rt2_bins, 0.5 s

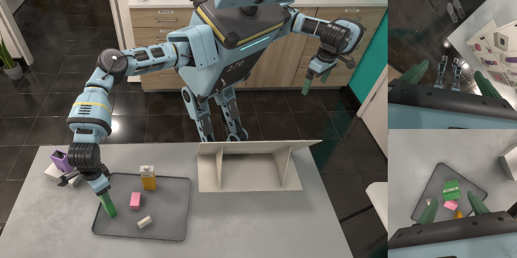R 244 -789 154, -1 -1 -100, -100 -6 1, 70. L 430 52 319, 0 0 -100, 0 -100 0, 110. Base. Camera 806 -842 989, -53 42 -74, 62 79 1

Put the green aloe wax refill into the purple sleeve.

0 129 129 100 128 128 132 113 128 128 128 128 128 128 0 128 128 128
